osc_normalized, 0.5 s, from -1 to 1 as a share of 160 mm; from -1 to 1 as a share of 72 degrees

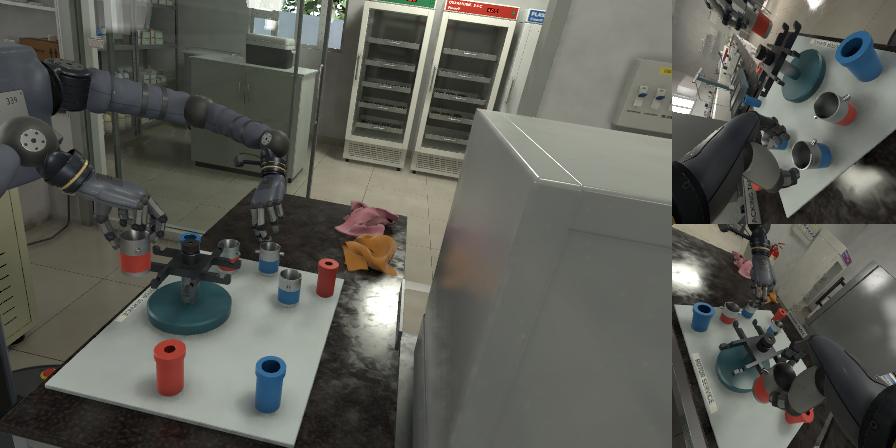R 472 -98 213, 12 10 -99, 76 63 16, 43, tips 15 18 124, 24 75 125, 6 76 125, -10 42 56, -22 42 51. L 614 219 123, 32 -2 -95, 6 100 0, 45, tips 15 -17 124, 24 -77 125, 6 -77 125, -10 -41 66, -21 -39 60. Camera 935 -724 599, -16 90 -40, 97 23 13

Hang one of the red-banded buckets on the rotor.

[-0.113, 0.448, 0.035, 0.008, -0.037, -0.373, 0.42, 0.000, 0.000, 0.000, 0.000, 0.000, 0.000, 0.000, 0.000, 0.000, 0.000, 0.000, 0.000, 0.000, 0.000, 0.000, 0.000, 0.000, 0.000, 0.000, 0.000, 0.000, 0.06, 0.000, 0.000, 0.000, 0.000, 0.000, 0.000, 0.000, 0.000, 0.000, 0.000, 0.000, 0.000, 0.000, 0.000, 0.000]
